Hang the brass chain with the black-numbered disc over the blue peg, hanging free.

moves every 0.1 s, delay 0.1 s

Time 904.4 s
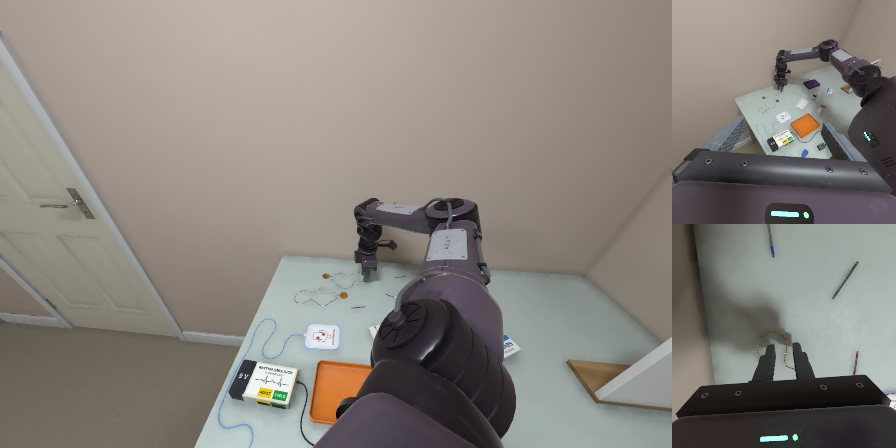C532 R530659405500600500509500400024e560560343 L417533279561549563572499431110e396537169

R500500498
R500502497
R501504497
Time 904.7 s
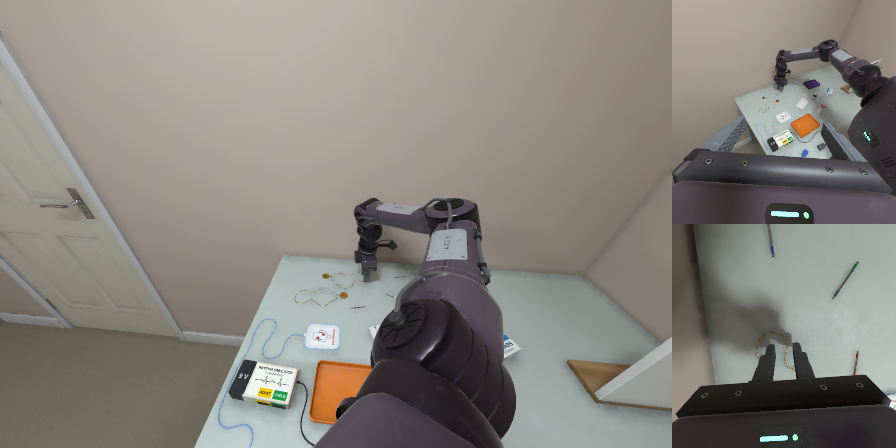C532 R530659405500600500509500400024e560560343 L417533279561549563572499431110e396537169

R501504497
R500503496
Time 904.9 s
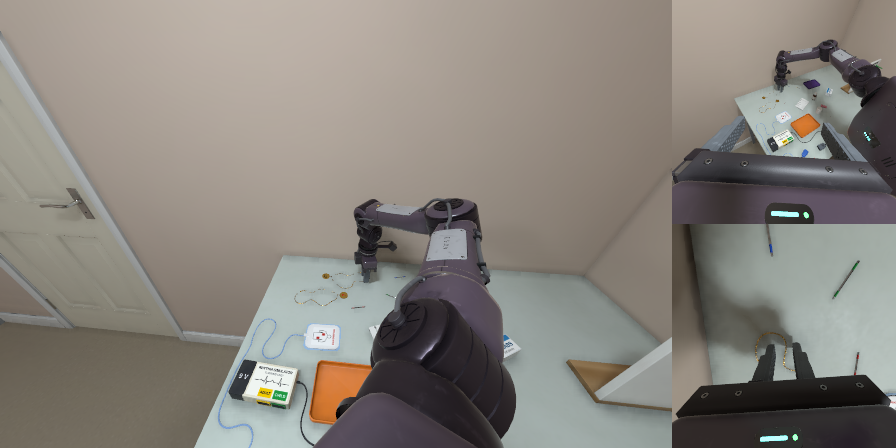C532 R530660404500600500509500400024e560560343 L417533279561549563572499431110e396537169

R500503497
R501504498
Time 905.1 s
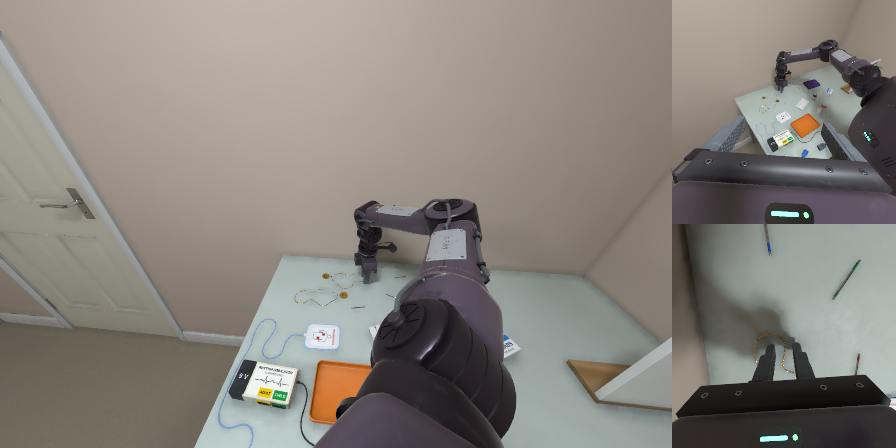C532 R530661404500600500509500400024e560560343 L417533279561549563572499431110e396537169

R500504498
R500504498
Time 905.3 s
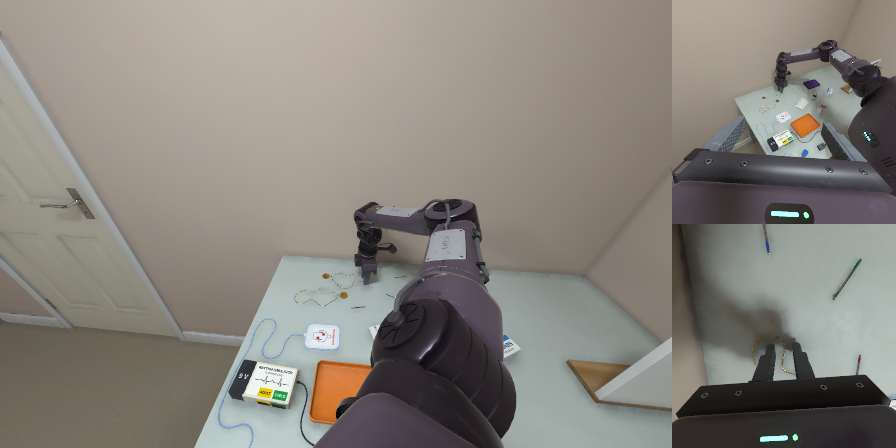C532 R530662404500600500509500400024e560561343 L417533279561549563572499431110e396537169

R501504499
R501504499
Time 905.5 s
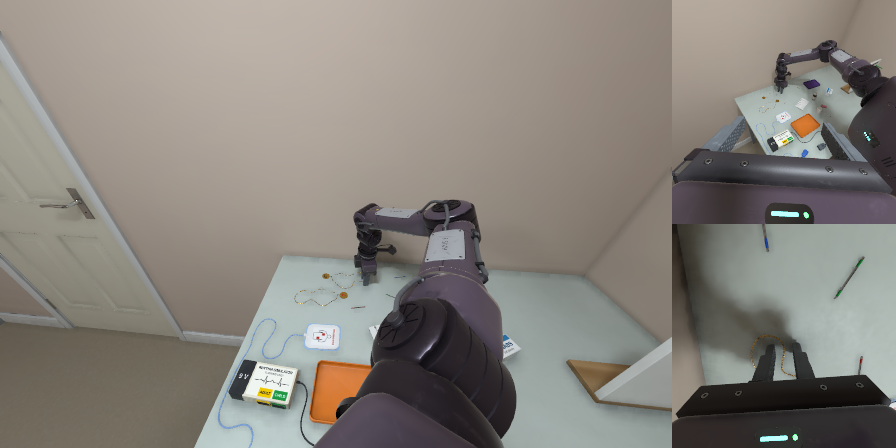C532 R530663404500600500509500400024e560561343 L417533279561549563572499431110e396537169

R501499499
hold
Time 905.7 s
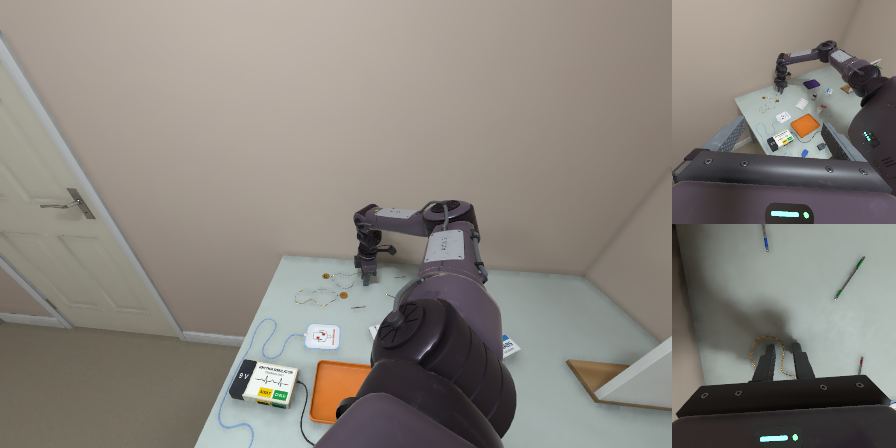C532 R530663404500600500509500400024e560561344 L417533279561549563572499431110e396537169

hold
hold
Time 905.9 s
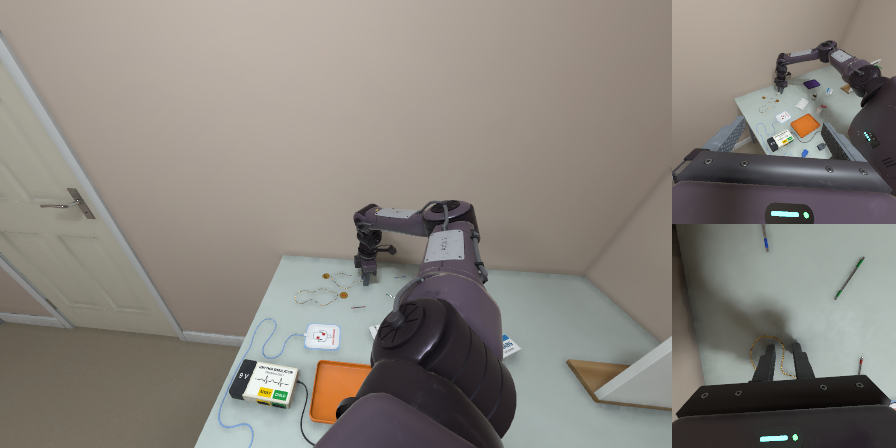C532 R530663404500600500509500400024e560561343 L417533279561549563572499431110e396537169

hold
hold
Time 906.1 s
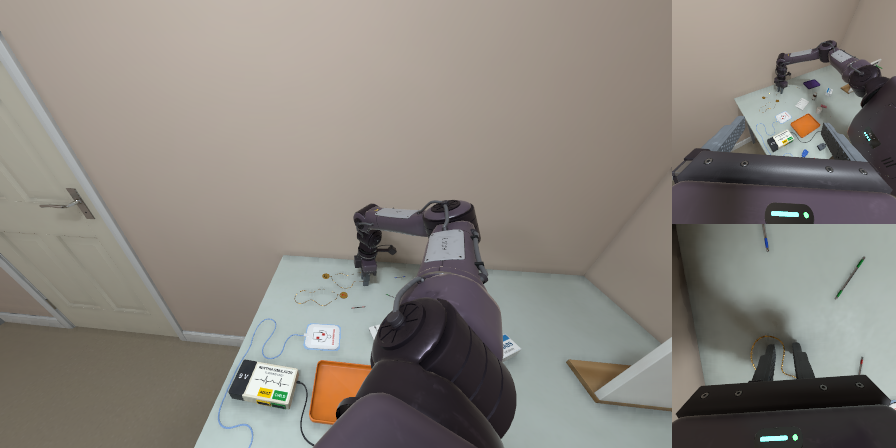C532 R530663404500600500509500400024e560561343 L417533279561549563572499431110e396537169

R501499498500500500497
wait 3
R500499499
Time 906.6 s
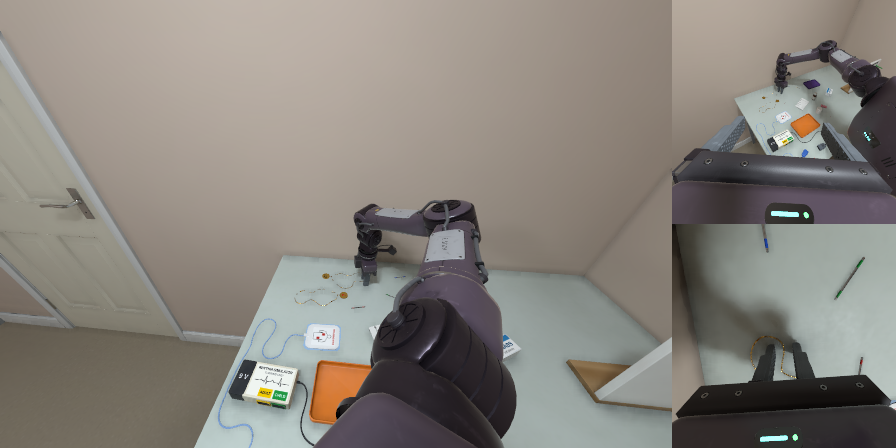C532 R530663403500600500509500400024e560561343 L417533279561549563572499431110e396537169

hold
R500499499500500500497
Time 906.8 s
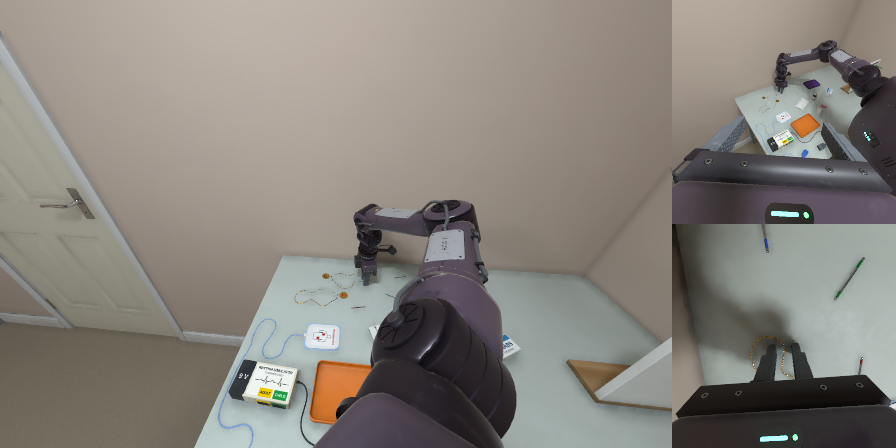C532 R530663404500600500509500400021e560561344 L417533279561549563572499431110e396537169

hold
R500499498500500500497
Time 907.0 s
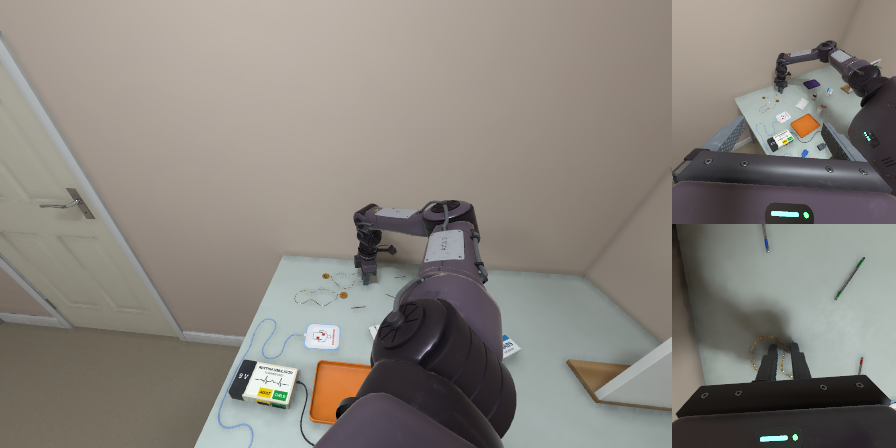C532 R530663404500600500509500400015e559561344 L417533279561549563572499431110e396537169

hold
R500499498500500500497
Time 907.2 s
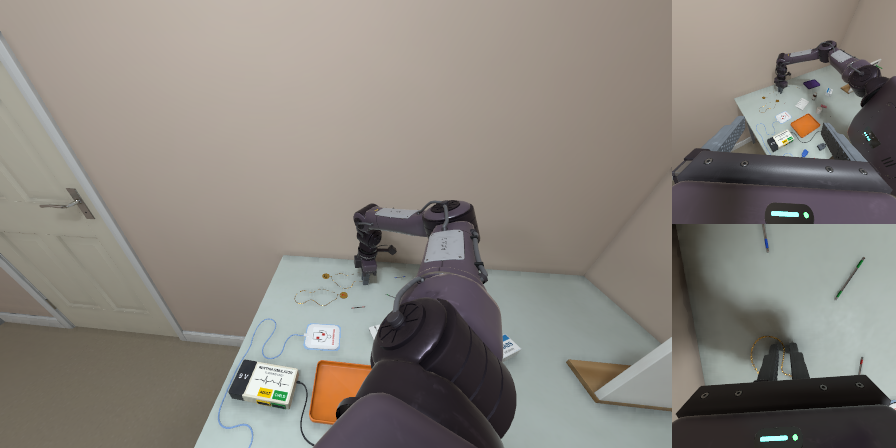C532 R530663404500600500509500400015e559561343 L417533279561549563572499431110e396537169

R501499499
R501499499500500500497
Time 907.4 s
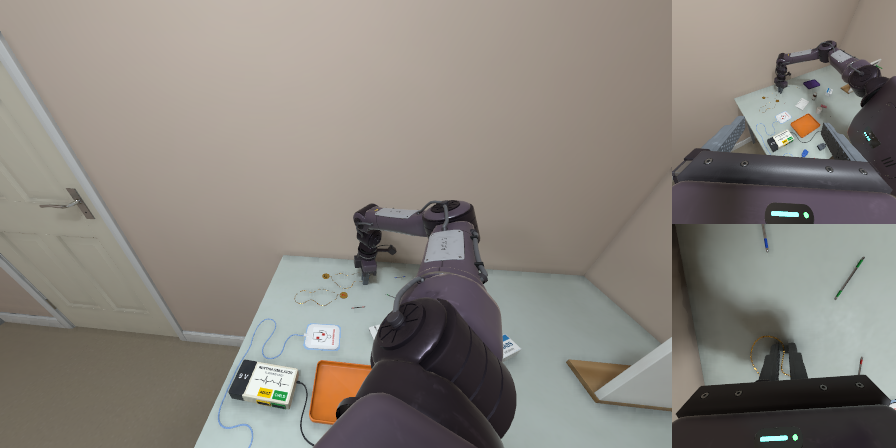C532 R530663404500600500509500400012e559561344 L417533279561549563572499431110e396537169

hold
R500499498500500501497
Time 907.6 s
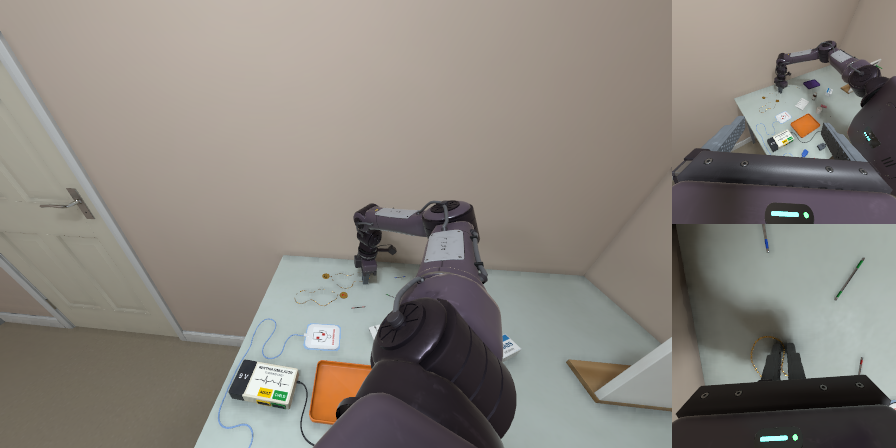C532 R530663404500600500509500400009e559561344 L417533279561549563572499431110e396537169

hold
R501499498501500500497
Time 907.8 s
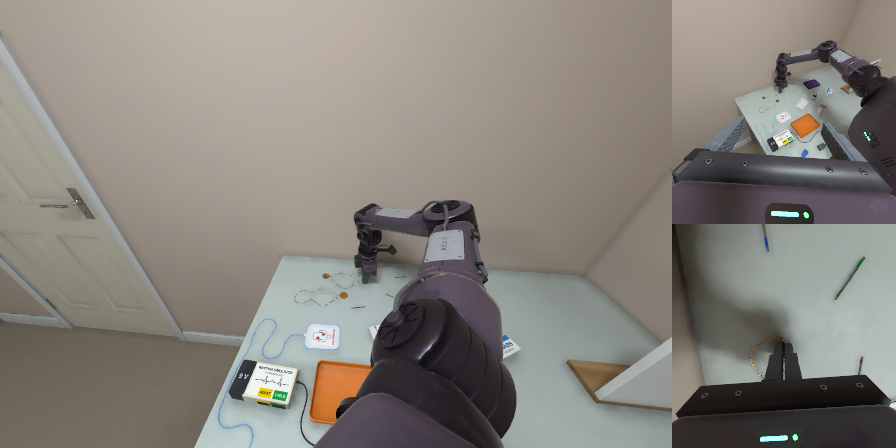C532 R530663404499600500509500400002e560561343 L417533279561549563572499431110e396537169

hold
hold
